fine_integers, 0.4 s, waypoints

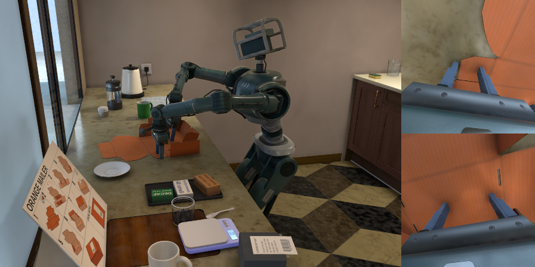R 487 -59 16, 18 3 -98, 16 -99 0, 90. L 560 168 15, 2 -9 -100, 17 -98 9, 45. Base. Camera 704 1746 692, -20 -92 -34, -98 21 0
48655,-5869,1619,-31027,-2553,-2903,8970,56034,16792,1486,30428,2549,171,4491,0,0,0

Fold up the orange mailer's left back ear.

48439,-5710,-278,-31043,-2524,-2598,8974,56282,16217,1180,30401,2554,155,4487,1,-15,-5
